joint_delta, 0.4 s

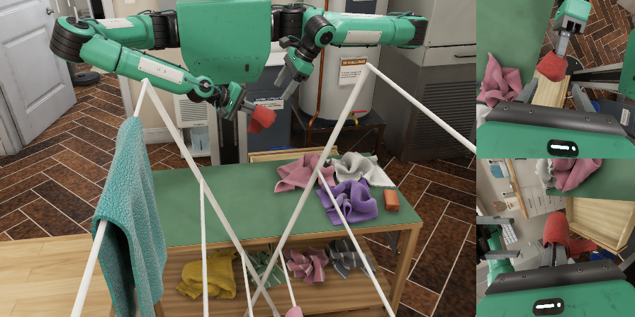R joints 103 28 -124 129 45 -1 128, 362 79 1004, -14 86 -48, 6 -48 -88, 4. L joints 87 64 -77 136 -67 73 -10, 370 156 1077, -14 -48 -87, -97 -10 21, 70. Torso joints 651. Base. Camera 1498 -81 1531, -85 7 -53, 10 99 -4

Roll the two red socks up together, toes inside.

R501500500501315498294497 B500500500
